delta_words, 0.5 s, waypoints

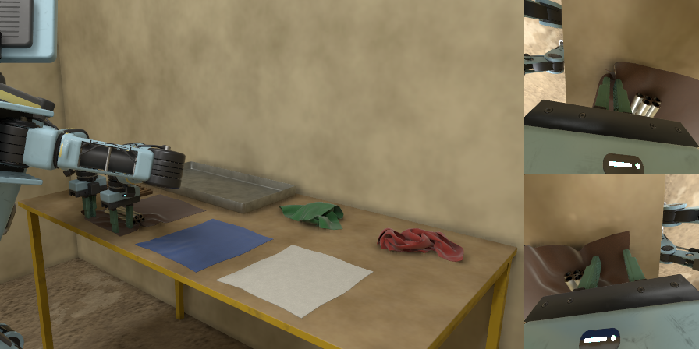R -428 553 1440, 0 100 0, -65 0 -76, 41. L -565 553 1553, 0 100 -1, 64 1 76, 9. Base. Camera 1366, 0 26 97, 100 -1 0

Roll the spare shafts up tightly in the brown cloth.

R right 2 down 3 away 2 tipaway 0 close 11 L down 2 away 1 tipaway 0 close 1 B500500500
